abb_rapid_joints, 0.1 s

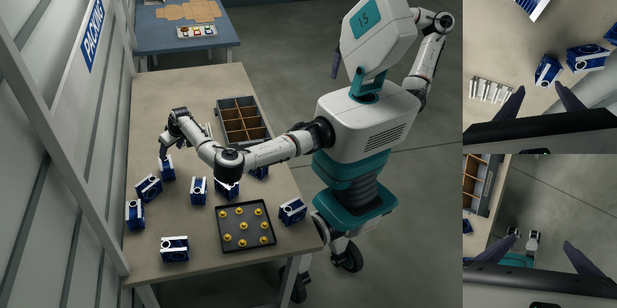R joints 149 41 -110 109 -43 97 -117, 330 -173 329, 0 0 -100, 0 -100 0, 128. L joints 51 103 -53 95 90 -65 20, 410 633 126, 37 16 -91, -39 92 0, 80. Torso joints 322. Base. Camera -564 810 1038, 65 -30 -70, -44 -90 -1
T_ROB_R: MoveAbsJ [149.3,41.0,-110.0,108.5,-42.7,97.3,-117.3], vmax, fine, tool0;
T_ROB_R: g_MoveTo 128.0;
T_ROB_L: MoveAbsJ [51.2,102.8,-52.9,95.3,89.9,-65.5,20.0], vmax, fine, tool0;
T_ROB_L: g_MoveTo 80.5;
Set_torso [321.6];
Set_base [0.0,0.0,0.0];

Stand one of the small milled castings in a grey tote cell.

T_ROB_R: MoveAbsJ [149.3,40.9,-110.1,108.5,-42.7,97.4,-117.4], vmax, fine, tool0;
T_ROB_L: MoveAbsJ [51.4,97.0,-48.7,86.4,92.1,-75.4,6.8], vmax, fine, tool0;
Set_base [0.1,-0.1,0.0];
